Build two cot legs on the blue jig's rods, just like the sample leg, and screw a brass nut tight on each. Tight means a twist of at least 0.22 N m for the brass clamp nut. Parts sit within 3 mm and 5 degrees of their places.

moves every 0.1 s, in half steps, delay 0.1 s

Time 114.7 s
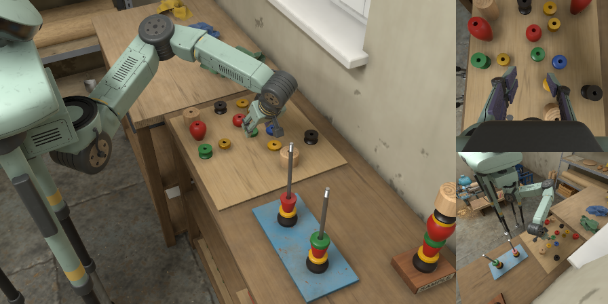C543 R509711509478585547590500543056e444645524

R498534554500486500500
R493530530
R496518512502500499500
hold
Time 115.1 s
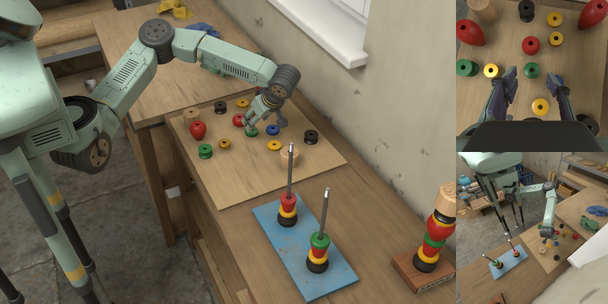C543 R508718522472585544584501554056e442649527

R499500498
hold
hold
hold
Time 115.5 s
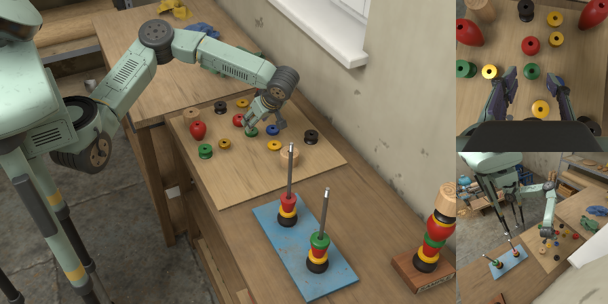C543 R508718522472585544584500554056e442649527

hold
R496512506
R490526514
R485542522
R483548525
R486542520
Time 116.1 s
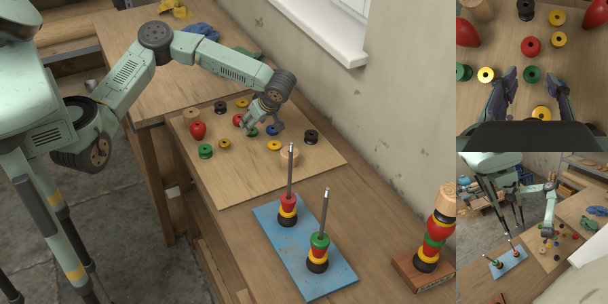C543 R506723525472585544584500554056e441651528

R490526514
R496510508
R499502503500500500478
R500502500
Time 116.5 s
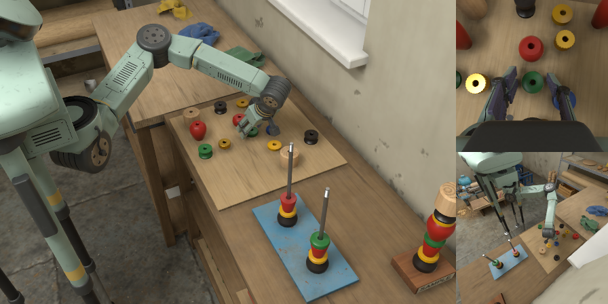C543 R504729528472585544584500554056e439654530

hold
hold
hold
hold
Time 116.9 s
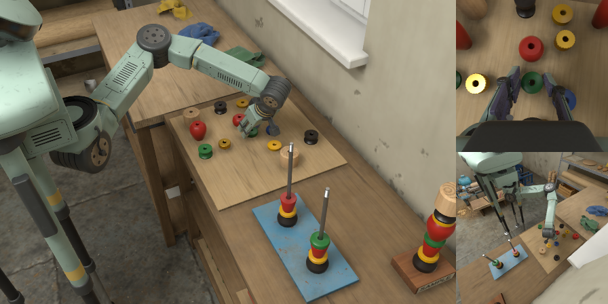C543 R504729528472585544584500554044e439654530

hold
hold
R500486500
R502466499
